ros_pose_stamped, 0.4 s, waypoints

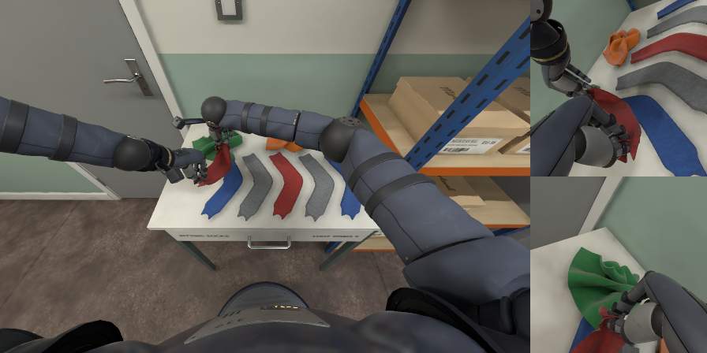R 641 119 902, 1 0 -100, 98 20 1, 0, tips 16 37 125, 22 50 126, 7 49 126, -12 47 121, -28 49 109. L 485 166 903, 3 -2 -100, -79 62 -3, 0, tips 15 -37 125, 22 -50 126, 5 -48 126, -12 -47 122, -28 -49 109. Base. Head -5 52. Camera 125 -6 1348, 61 -5 -79, -9 -100 0
right_pose: {position: {x: 0.6413, y: 0.1185, z: 0.9021}, orientation: {x: 0.633, y: 0.774, z: 0.005, w: 0.003}}
right_gripper: {position: 0.0000}
right_thumb: {thumb_x: 0.0158, thumb_y: 0.0369, thumb_z: 0.1250}
right_index: {index_x: 0.0216, index_y: 0.0501, index_z: 0.1256}
right_middle: {middle_x: 0.0069, middle_y: 0.0493, middle_z: 0.1263}
right_ring: {ring_x: -0.0125, ring_y: 0.0468, ring_z: 0.1212}
right_little: {little_x: -0.0276, little_y: 0.0493, little_z: 0.1091}
left_pose: {position: {x: 0.4853, y: 0.1657, z: 0.9028}, orientation: {x: -0.437, y: 0.899, z: -0.015, w: 0.008}}
left_gripper: {position: 0.0000}
left_thumb: {thumb_x: 0.0154, thumb_y: -0.0372, thumb_z: 0.1250}
left_index: {index_x: 0.0220, index_y: -0.0502, index_z: 0.1256}
left_middle: {middle_x: 0.0052, middle_y: -0.0482, middle_z: 0.1258}
left_ring: {ring_x: -0.0124, ring_y: -0.0465, ring_z: 0.1220}
left_little: {little_x: -0.0275, little_y: -0.0489, little_z: 0.1090}
base: {forward: 0.0000, left: 0.0000, turn_left: 0.000}
head: {pan: -0.088, tilt: 0.907}

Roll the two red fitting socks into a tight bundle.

right_thumb: {thumb_x: 0.0199, thumb_y: 0.0756, thumb_z: 0.1045}
right_index: {index_x: 0.0184, index_y: 0.0275, index_z: 0.1147}
right_middle: {middle_x: 0.0048, middle_y: 0.0369, middle_z: 0.1192}
right_ring: {ring_x: -0.0124, ring_y: 0.0471, ring_z: 0.1216}
right_little: {little_x: -0.0277, little_y: 0.0497, little_z: 0.1090}
left_pose: {position: {x: 0.4853, y: 0.1656, z: 0.9028}, orientation: {x: -0.437, y: 0.899, z: -0.015, w: 0.008}}
left_thumb: {thumb_x: 0.0198, thumb_y: -0.0758, thumb_z: 0.1046}
left_index: {index_x: 0.0188, index_y: -0.0286, index_z: 0.1143}
left_middle: {middle_x: 0.0049, middle_y: -0.0368, middle_z: 0.1194}
left_little: {little_x: -0.0275, little_y: -0.0491, little_z: 0.1091}
base: {forward: 0.0000, left: 0.0000, turn_left: -0.027}
head: {pan: -0.086, tilt: 0.907}
